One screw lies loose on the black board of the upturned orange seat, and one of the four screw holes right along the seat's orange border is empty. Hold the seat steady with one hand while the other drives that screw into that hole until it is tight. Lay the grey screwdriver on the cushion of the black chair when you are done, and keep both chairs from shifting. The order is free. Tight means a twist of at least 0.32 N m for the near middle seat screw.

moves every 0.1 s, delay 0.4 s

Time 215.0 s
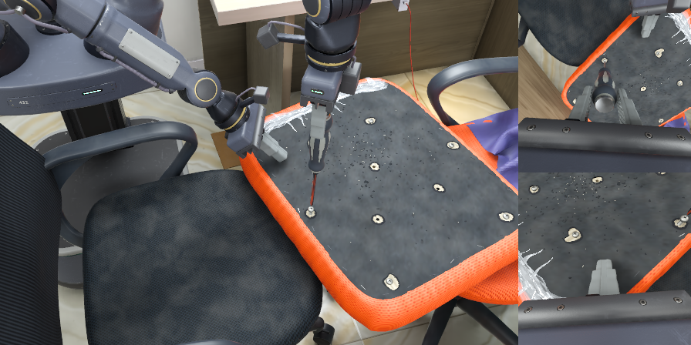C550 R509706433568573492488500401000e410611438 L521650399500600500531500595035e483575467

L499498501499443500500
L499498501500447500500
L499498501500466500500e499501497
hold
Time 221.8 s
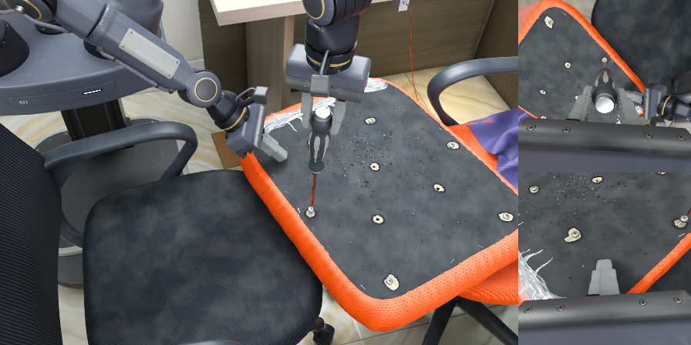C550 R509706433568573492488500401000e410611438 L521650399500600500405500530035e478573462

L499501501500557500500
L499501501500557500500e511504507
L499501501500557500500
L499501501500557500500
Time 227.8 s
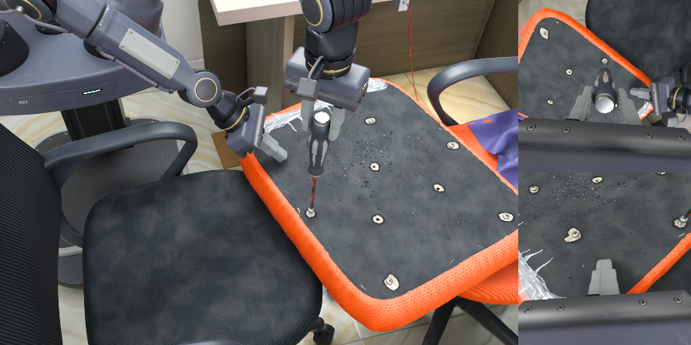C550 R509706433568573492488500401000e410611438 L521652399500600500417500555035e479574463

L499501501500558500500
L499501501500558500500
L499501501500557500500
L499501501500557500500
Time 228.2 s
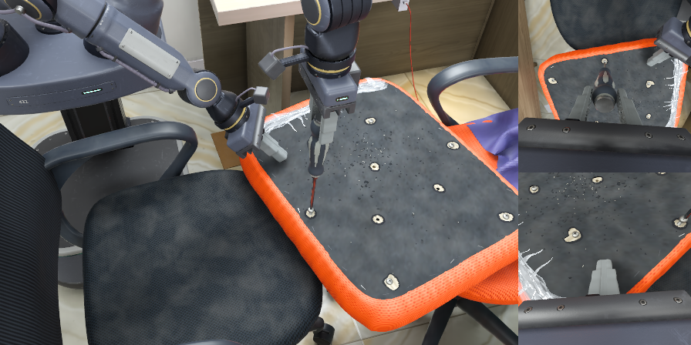C550 R509706433568573492488500401000e410611438 L521652399500600500482500598035e483575465

L499501501500558500500
L499501501500558500500
L499501501500558500500
L499501501500557500500
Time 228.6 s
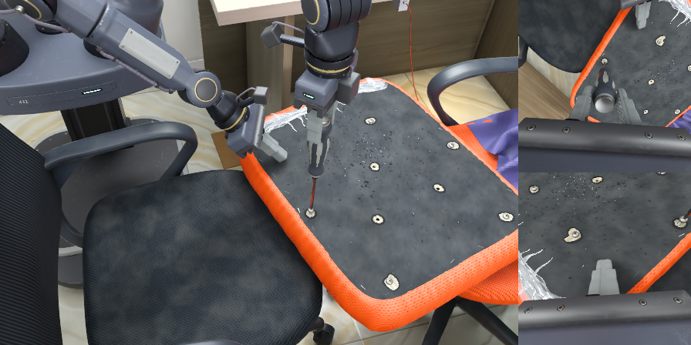C550 R509706433568573492488500401000e410611438 L521653399500600500559500581035e485576467

L499501501500557500500e510508505
L499501501500557500500
L499501501500557500500
L499501501500557500500
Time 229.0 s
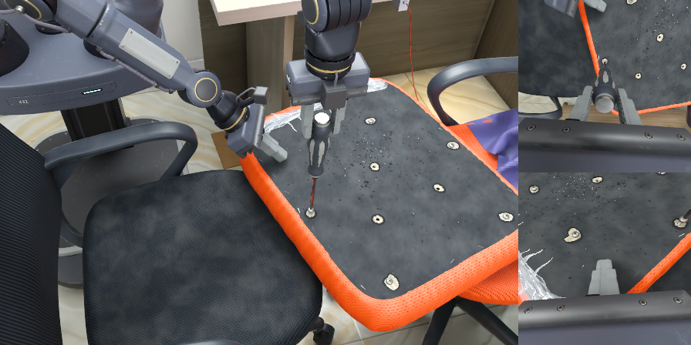C550 R509706433568573492488500401000e410611438 L521653399500600500599500512035e488578469

L499501501500557500500
L499501501499558500500
L499501501499558500500
L499501501499558500500
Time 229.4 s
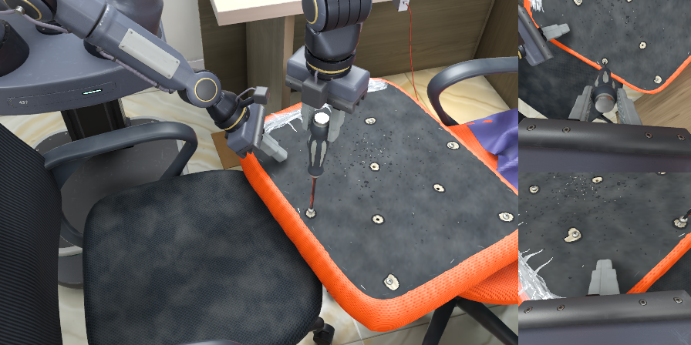C550 R509706433568573492488500401000e410611438 L521653399500600500577500437035e492580471

L499500501500552499500e509508504
L499495501500528500500
L499490501499497500500
R498501500 L499490500499468500500
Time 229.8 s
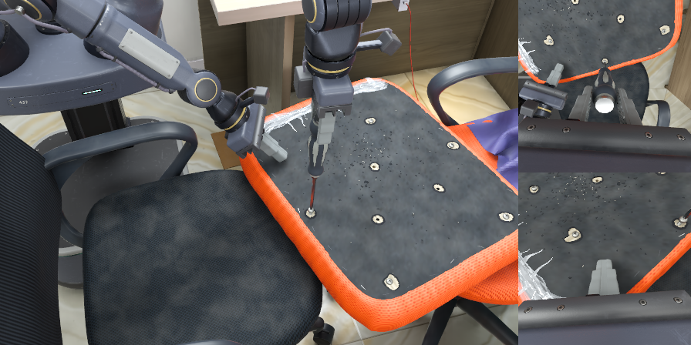C550 R509706433568573492488500401000e410611438 L521653400500600500508500400035e494582472

L499495500500452500500
L499498500500444500500
L499498501500443500500
L499498501500442500500
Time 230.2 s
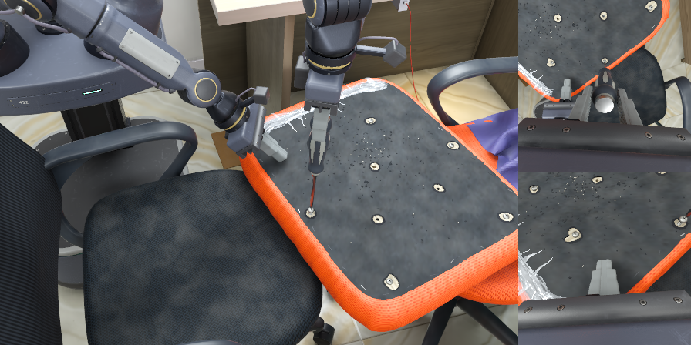C550 R509706433568573492488500401000e410611438 L521651400500600500484500401035e496583473

L499498501500442500500
L499498501500443500500
L499499501500441500500
L499499500500443500500e496499495
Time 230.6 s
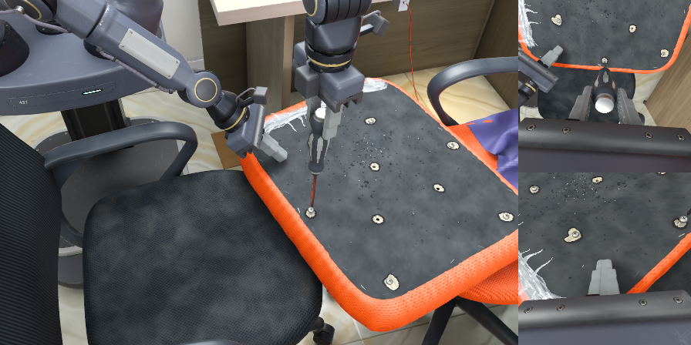C550 R509706433568573492488500401000e410611438 L521650400500600500560500420035e493580472

L499498500500443500500
L499498501500442500500
L499498501500441500500
L499499501500441500500
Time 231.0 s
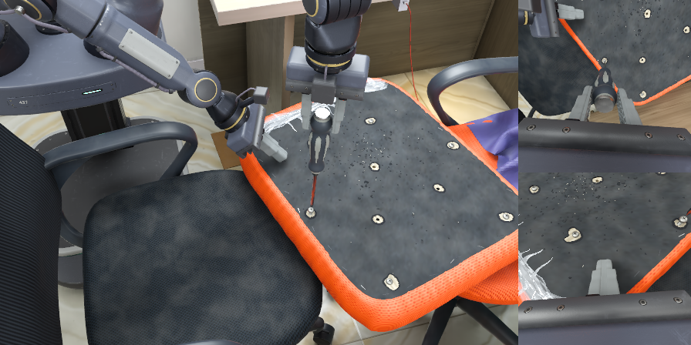C550 R509706433568573492488500401000e410611438 L521650400500600500598500480035e489578470

L499499500500441500500
L499498501500443500500
L499498501500443500500
L499499501499442500500
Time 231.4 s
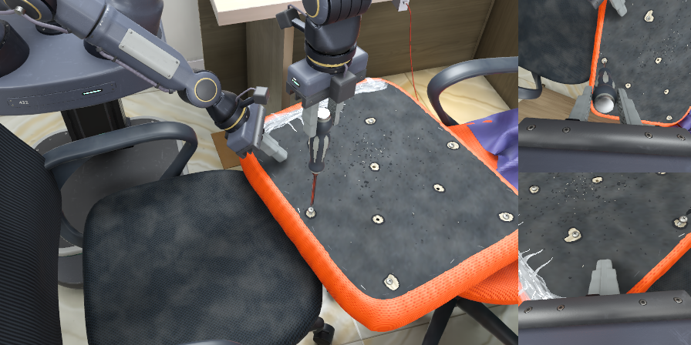C550 R509706433568573492488500401000e410611438 L521650400500600500574500567035e487577469

L499499500499443500500e496498496
L499499501500442500500
L498498500500441500500
L499499500500442500500
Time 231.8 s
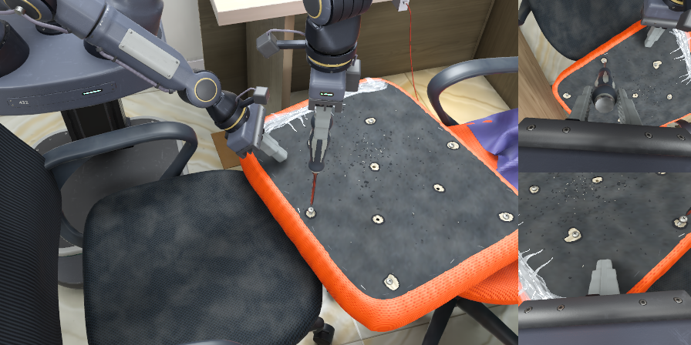C550 R509706433568573492488500401000e410611438 L521650400500600500501500600035e483575466

L499498501500445500500
L499498501500465500500
L499498501500487500500
hold
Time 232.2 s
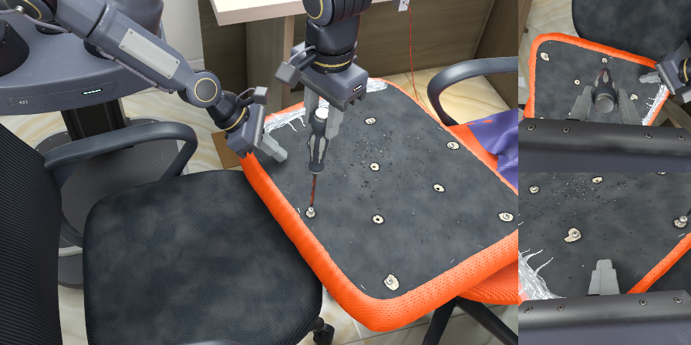C550 R509706433568573492488500401000e410611438 L521650399500600500427500568035e481574465

hold
L499504500500492500500
L499509500500488500500
L499508501500510499500
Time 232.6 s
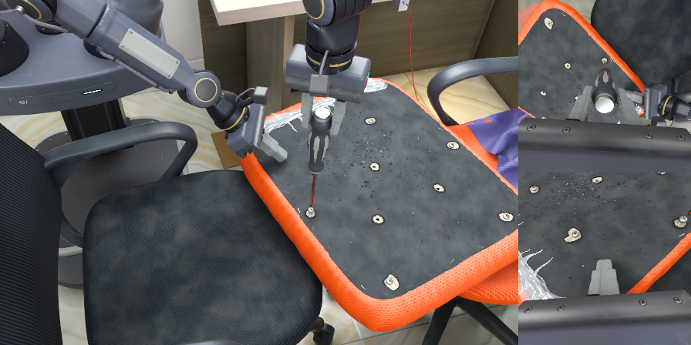C550 R509706433568573492488500401000e410611438 L521650400500600500405500532035e478573463

L499502501500538499500
L499501501500554500500
L499501501500557500500e511505506
L499501501500558500500
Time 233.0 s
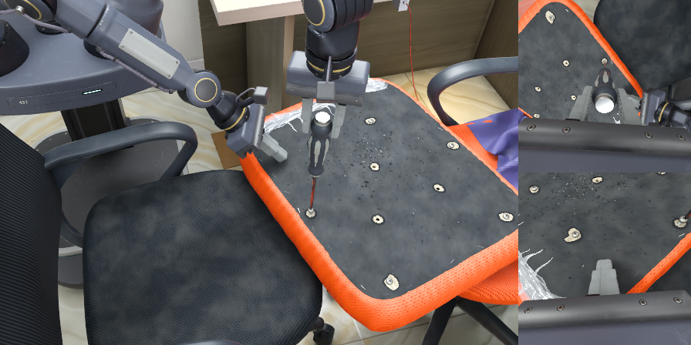C550 R509706433568573492488500401000e410611438 L521653399500600500403500524035e478574462

L499501501500558500500
L499501501500558500500
L499501501500557500500
L499501501500556500500
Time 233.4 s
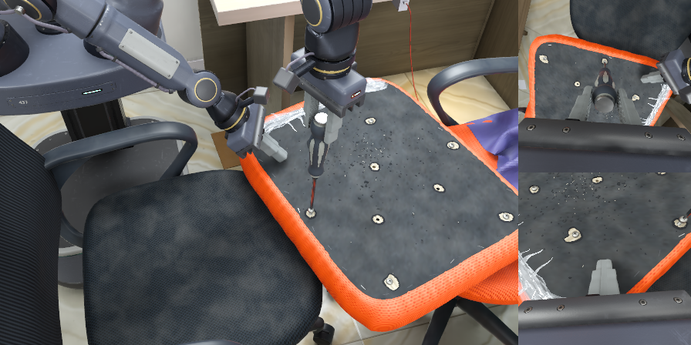C550 R509706433568573492488500401000e410611438 L521653399500600500445500583035e481575464

L499501501500557500500
L499501501500557500500
L499501501500558500500
L499501501500557499500e511506506
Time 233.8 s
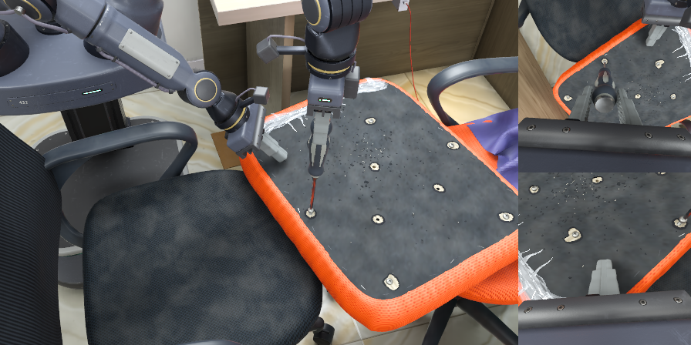C550 R509706433568573492488500401000e410611438 L521653399500600500523500597035e484576466

L499501501500558500500
L500501501500557500500
L499501501500557500500
L499501501500557499500
